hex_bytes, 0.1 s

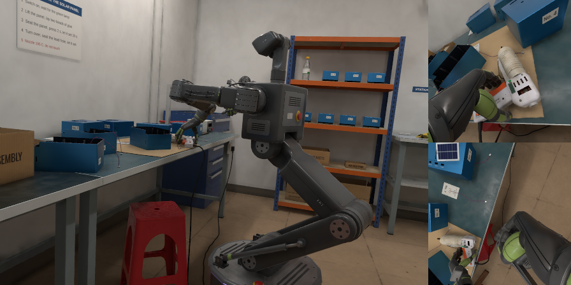R 60 55 1892, -62 57 -54, 20 78 59, 0, tips 21 44 80, 18 48 124, 6 43 75, -10 40 66, -22 39 60. L -128 219 1721, 2 99 12, 100 -3 5, 75, tips 15 -2 124, 21 -92 126, 4 -92 125, -13 -92 122, -28 -94 108. Base. Camera 965, 1 12 99, 100 -7 0

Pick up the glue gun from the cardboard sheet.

800800800800800800FFF80080080080080080080080080080080080080080080080080080080080080050C800800800800800800800800800800800800800800800800800800
